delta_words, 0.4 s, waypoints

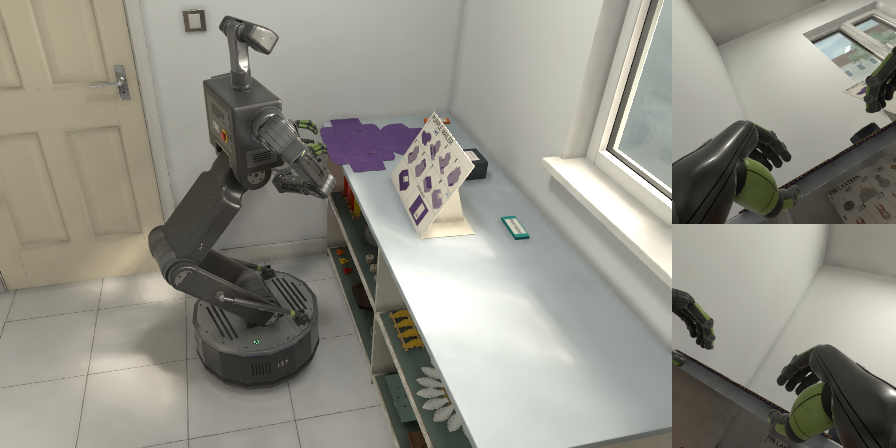R -55 1134 2161, 67 31 68, 22 -95 21, 32, tips 15 24 124, 21 70 125, 4 70 125, -12 71 122, -28 72 109. L -89 1134 2330, 94 31 -13, -31 95 3, 31, tips 15 -24 125, 21 -70 125, 4 -70 125, -12 -71 122, -28 -73 109. Base. Camera 1905, 1 56 83, 100 -1 0

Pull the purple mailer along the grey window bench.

R right 30 down 4 away 10 close 6t500502500i500497500m500498500r500497500l500498500 L right 32 down 6 away 11 close 5t500498500i500502500m500502500r500502500l500502500 B500500500
